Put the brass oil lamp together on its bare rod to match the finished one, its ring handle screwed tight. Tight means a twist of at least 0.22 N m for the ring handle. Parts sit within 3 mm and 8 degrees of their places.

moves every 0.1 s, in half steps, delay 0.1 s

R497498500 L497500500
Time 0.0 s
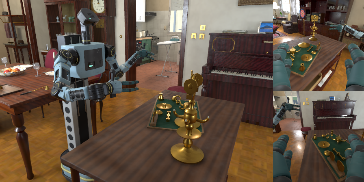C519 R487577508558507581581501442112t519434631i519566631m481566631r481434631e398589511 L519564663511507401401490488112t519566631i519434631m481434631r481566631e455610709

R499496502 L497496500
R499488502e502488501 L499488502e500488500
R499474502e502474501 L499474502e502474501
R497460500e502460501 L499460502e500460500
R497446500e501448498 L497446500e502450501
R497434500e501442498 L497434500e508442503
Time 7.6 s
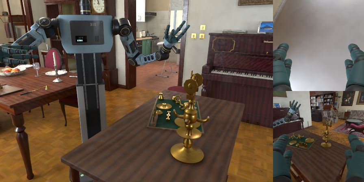C519 R396530448598507517517501401112t519434631i519566631m481566631r481434631e335542513 L560510537537427442580494559112t519566631i519434631m481434631r481566631e498564629

L505766476511582710500
L493728525510568697500e431472553
L481684571512550685500e434468550
L464648603512536675500e433468544
L442618625515522668500e434468540
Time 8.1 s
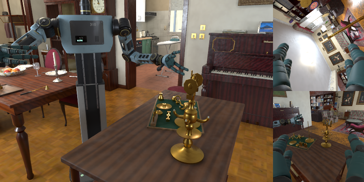C519 R396530448598507517517501401112t519434631i519566631m481566631r481434631e335542513 L563558535551503414540588527112t519566631i519434631m481434631r481566631e487558640

L421592636518512660500e442462539
L404566641522504653500e450456539
L398542646526496643500e453456535
L423524666525480635500e458464526
L472512691516460621500e464480510
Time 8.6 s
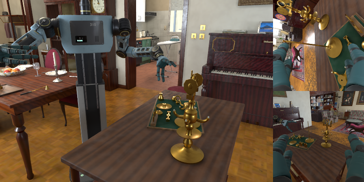C519 R396530448598507517517501401112t519434631i519566631m481566631r481434631e335542513 L546574561515551416447576537112t519566631i519434631m481434631r481566631e474551648

L515504708505442605500e468496498
L530494707495432589500e473506489
L524486692487434576500e475510486
L509482669483440562500e477510487
L497482642481450551500e480510487
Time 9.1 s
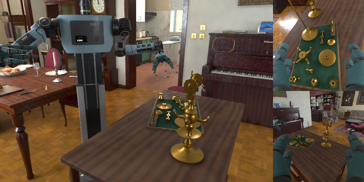C519 R396530448598507517517501401112t519434631i519566631m481566631r481434631e335542513 L547574599508559420403524508112t519566631i519434631m481434631r481566631e468549648

L489484613484460538500e483508489
L490486583487470527500e487506490
L491492554491480518500e490506493
hold
L499500514
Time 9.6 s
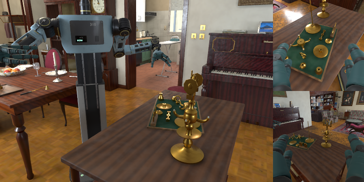C519 R396530448598507517517501401112t519434631i519566631m481566631r481434631e335542513 L546571617514553417401501484112t519566631i519434631m481434631r481566631e465551646

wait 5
L500500503
hold
hold
R523504510500502500500 L500532503t500488500i500512500m500512500r500488500
R548510519500504497500 L500566503
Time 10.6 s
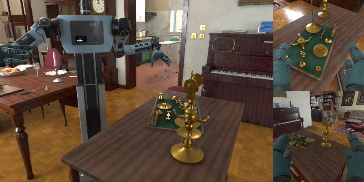C519 R396530448598507517517501401112t519434631i519566631m481566631r481434631e335542513 L546571618515553417402500483112t519566631i519434631m481434631r481566631e464551646

R580518531500506497500 L500602503t500489500i500511500m500511500r500489500
R600522537499508494500 L502622501t500490499i500510499m500510499r500490499
R611526542499508494500 L500634500t500489500i500511500m500511500r500489500
R617526544499508494500 L500638500t500489500i500511500m500511500r500489500
R619528546500508493500 L499640502t500488500i500512500m500512500r500488500
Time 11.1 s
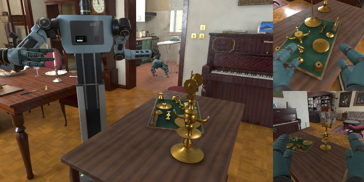C519 R412534453599505512512500401112t519434631i519566631m481566631r481434631e337549517 L546591619515552416402500483078t519546631i519452631m481452631r481548631e465555643

R619528546500508493500 L499638502502498501500t500488500i500511500m500511500r500489500
R619526546500510493500 L497624500t500488500i500511500m500511500r500489500
R620526544499510494500e537534521 L497602500t500488500i500512500m500512500r500488500
R619526546501510496500 L497568500t500495500i500511500m500511500r500489500
R617528544499508494500 Lt500495500i500505500m500505500r500495500
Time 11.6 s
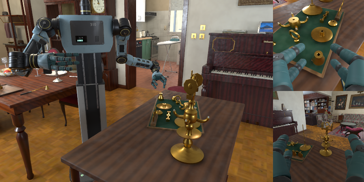C519 R436539461600501506506500400112t519434631i519566631m481566631r481434631e344557522 L546615619515552416402500482045t519529631i519468631m481468631r481532631e471560638

R617528544499508494500 Lt500499500
R617528544499510494500 Lt500494499i500506499m500506499r500494499
R618528543499510494500 Lt500499500i500501500m500501500r500499500
R620528544499510494500 Lt500496499i500507499m500507499r500493499
R619528546499510494500 Lt500502500i500501500m500501500r500500499
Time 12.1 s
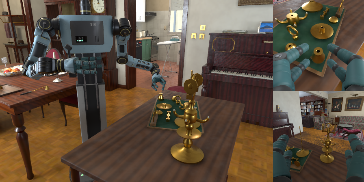C519 R459545469600498501501499400112t519434631i519566631m481566631r481434631e355563526 L546619619515553416402500482034t519525631i519474631m481474631r481526631e472561637

R616526543501510496500 Li500499500m500499500r500501500
R599524538501508496500 Li500498500m500498500r500502500
R580518531
R551512522500504497500
hold
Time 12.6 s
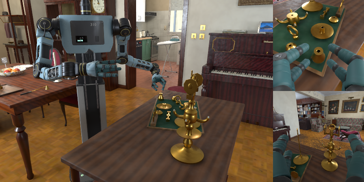C519 R479549476600494496496500400112t519434631i519566631m481566631r481434631e368566529 L546619619515553417402500482036t519526631i519474631m481474631r481526631e472561637

R509504504500502500500
hold
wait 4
R496498502
R494498501 L497498500
hold
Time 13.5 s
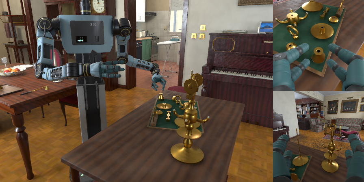C519 R482550477600494495495500400112t519434631i519566631m481566631r481434631e370566530 L546619619515553417402500482036t519526631i519474631m481474631r481526631e472561637

hold
hold
L501508483500496500500
L504518468500494500500
L506526456498494499500
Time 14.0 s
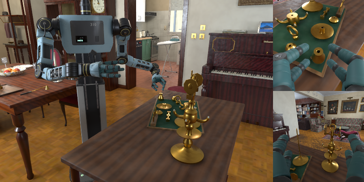C519 R481550477600494495495500400112t519434631i519566631m481566631r481434631e370566530 L546619618516553417402500481036t519526631i519474631m481474631r481526631e472561637

R497498500 L507528458
L506524462
L505518471
L502512481
hold
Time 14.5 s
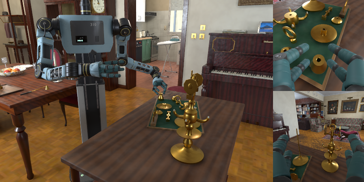C519 R481550477600494495495500400112t519434631i519566631m481566631r481434631e370566530 L548624610518552417402500479036t519526631i519474631m481474631r481526631e472564633

hold
hold
hold
Lm500508500r500492500
Lm500511498r500489498
Lm500512497r500488497
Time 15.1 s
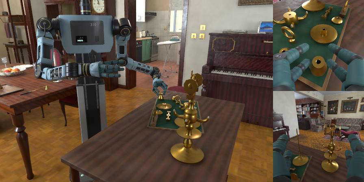C519 R481550477600494495495500400112t519434631i519566631m481566631r481434631e370566530 L548625609518552417402500479036t519526631i519474631m481477631r481523631e472565632

Lm500512496r500488496
Lm500512496r500488496
Lm500513495r500487495
hold
hold
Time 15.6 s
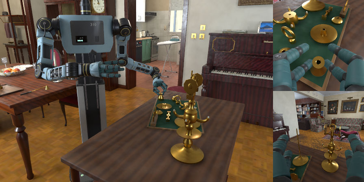C519 R481550477600494495495500400112t519434631i519566631m481566631r481434631e370566530 L548625609518552417402500479036t519526631i519474631m481483630r481517629e472565632

hold
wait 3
L498494499
L501472496
L505444486
L517414468500502500500
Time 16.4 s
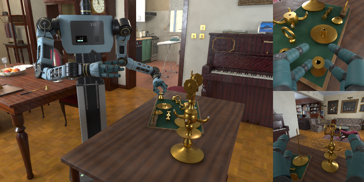C519 R481550477600494495495500400112t519434631i519566631m481566631r481434631e370566530 L548624609518552417402500479036t519526631i519474631m481483630r481517629e472564632

L530396445500504500500
L538386428500506500500
L542384419500508500500
L545384416498508499500
L546384414498508499500
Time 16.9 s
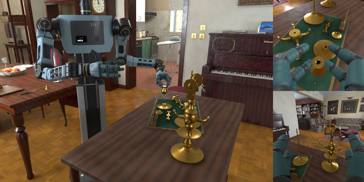C519 R481550477600494495495500400112t519434631i519566631m481566631r481434631e370566530 L554606599516553417402499481036t519526631i519474631m481483630r481517629e471563634

L544384413498508499500
L543384412498508499500
L541386410
L538388408498506499500
L536390404498506499500
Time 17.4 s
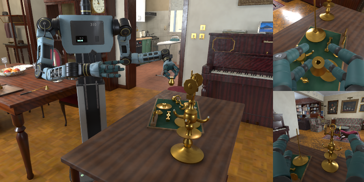C519 R481550477600494495495500400112t519434631i519566631m481566631r481434631e370566530 L563584582511554416401500487036t519526631i519474631m481483630r481517629e481563635

L531390400498506499500
L528392398498506499500
L525394395
L520396392498504499500
L517400389
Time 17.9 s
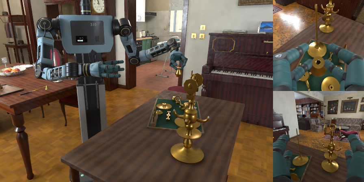C519 R481550477600494495495500400112t519434631i519566631m481566631r481434631e370566530 L570563562508554416400500491036t519526631i519474631m481483630r481517629e498561633

L513404384498502499500
L513408381498502499500
L512418376498502499500
L513430374498502499500
L517450377498502499500
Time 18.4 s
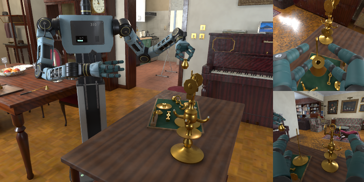C519 R481550477600494495495500400112t519434631i519566631m481566631r481434631e369566530 L573546539506554416400499493036t519526631i519474631m481483630r481517629e518555626

L518470385498502499500
L517490409
L514502435497502498500
L507506465
hold
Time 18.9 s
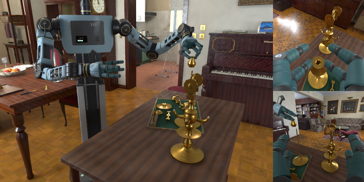C519 R481550477600494495495500400112t519434631i519566631m481566631r481434631e369566530 L576540517504554416400499495036t519526631i519474631m481483630r481517629e531547616

hold
hold
hold
L499498502
hold
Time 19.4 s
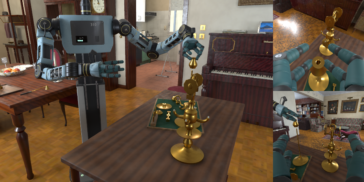C519 R481550477600494495495500400112t519434631i519566631m481566631r481434631e369566530 L577541515504553415400500495036t519526631i519474631m481483630r481517629e531547615

L497500500
L494506498
L492514497
L491518498
L494524501
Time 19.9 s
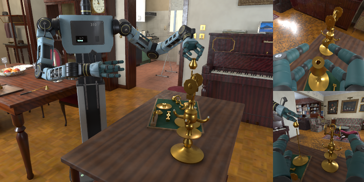C519 R481550477600494495495500400112t519434631i519566631m481566631r481434631e369566530 L577542515504553415400500495036t519526631i519474631m481483630r481517629e531548615

L496532502
L496550502
L496576502
L496604502
L497622500
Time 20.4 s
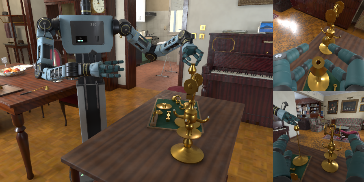C519 R481550477600494495495500400112t519434631i519566631m481566631r481434631e369566530 L576550515504552415400500495036t519526631i519474631m481483630r481517629e528551615

L497636500
L497642500
L497644500
L496644502
L496644502
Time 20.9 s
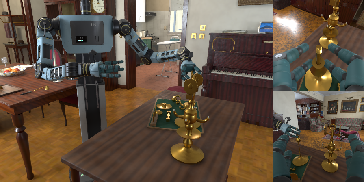C519 R481550477600494495495500400112t519434631i519566631m481566631r481434631e369566530 L577576514504552415400500495036t519526631i519474631m481483629r481517629e520558615

L496644502
L496636502
L496624502
L496600502
L496572502
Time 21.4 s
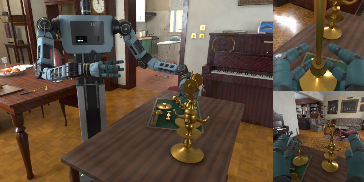C519 R481550477600494495495500400112t519434631i519566631m481566631r481434631e369566530 L577604514504552415400500495036t519526631i519474631m481483629r481517629e515564609

L496544502
L496522502
hold
hold
hold
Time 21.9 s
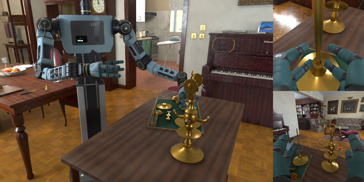C519 R481550477600494495495500400112t519434631i519566631m481566631r481434631e369566530 L576614514504552415400500495036t519526631i519474631m481483629r481517629e514566605

hold
Lm500506498r500494498
Lm500499500r500500501
Lt500502500i500498500m500498500r500502500
Lm500497500r500503500
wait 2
Lm500494501r500506501
Lm500493501r500507501
L498498503r500507501
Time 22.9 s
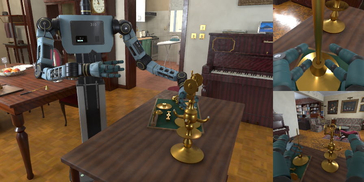C519 R481550477600494495495500400112t519434631i519566631m481566631r481434631e369566530 L576614514504553415400500495040t519528631i519472631m481477630r481522630e514566605

Lm500496501
L496496515
L496490532
L486490557500498500500m500499500
L474496586500494500500
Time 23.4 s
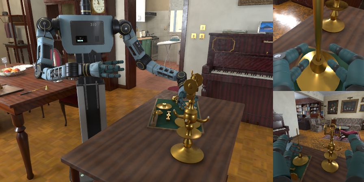C519 R481550477600494495495500400112t519434631i519566631m481566631r481434631e369566530 L576613517504553415400500495040t519528631i519472631m481472631r481527630e513566606

L460504608500492500500r500501501e445500589
L449512622500490500500
L443516627500490500500
L441518629499490502500
L440520631500490500500
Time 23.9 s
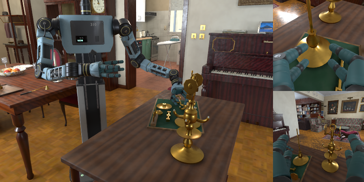C519 R481550477600494495495500400112t519434631i519566631m481566631r481434631e369566530 L569615538509553416401500489040t519528631i519472631m481472631r481529631e503566622

L440520631499492502500
L440520631500492500500
L440520631
L440522631500496500500
L439524629
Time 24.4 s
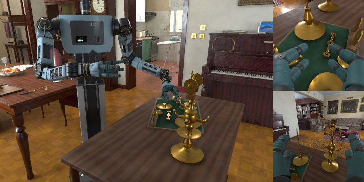C519 R481550477600494495495500400112t519434631i519566631m481566631r481434631e370566530 L558619563514553416401500484040t519528631i519472631m481472631r481529631e485563635

L444530619
L453538598498498499500
L466536570
L480524540500498500500
hold
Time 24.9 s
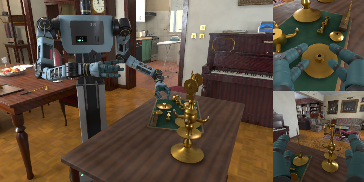C519 R481550477600494495495500400112t519434631i519566631m481566631r481434631e370566530 L549625582515553416402501482040t519528631i519472631m481472631r481529631e474560639

hold
hold
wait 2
L499508489500492500500
L498518476500484500500
L501526463500482500500
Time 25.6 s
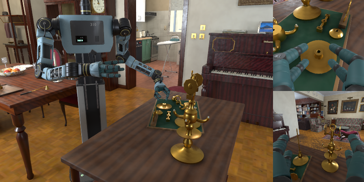C519 R481550477600494495495500400112t519434631i519566631m481566631r481434631e370566530 L548626584516553417402500481040t519528631i519472631m481472631r481529631e473560639

L504526458500486500500
L508524460
L507520468
L506514479500498500500
hold
